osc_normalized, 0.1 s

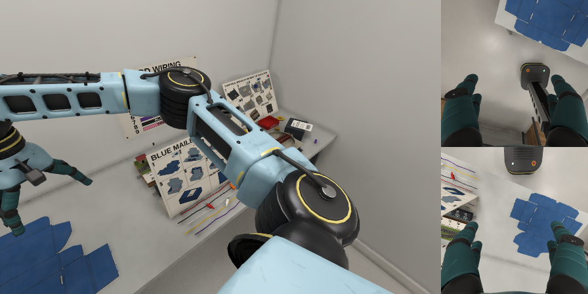R 518 -103 1182, 0 0 -100, 0 100 0, 112, tips 19 -66 131, 19 66 131, -19 66 131, -19 -66 131. L 421 326 1188, 0 0 -100, 0 -100 0, 112, tips 19 66 131, 19 -66 131, -19 -66 131, -19 66 131. Base. Head -60 40. Camera 96 -73 1522, 38 -66 -65, -87 -50 0

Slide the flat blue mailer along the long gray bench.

[-0.003, -0.009, 0.001, 0.000, 0.000, 0.000, -1.00, 0.000, 0.000, 0.000, 0.000, 0.000, 0.000, 0.000, 0.000, 0.000, 0.000, 0.000, 0.000, -0.003, -0.009, 0.004, 0.000, 0.000, 0.000, -1.00, 0.000, 0.000, 0.000, 0.000, 0.000, 0.000, 0.000, 0.000, 0.000, 0.000, 0.000, 0.000, 0.024, 0.051, -0.015, 0.000, 0.000]
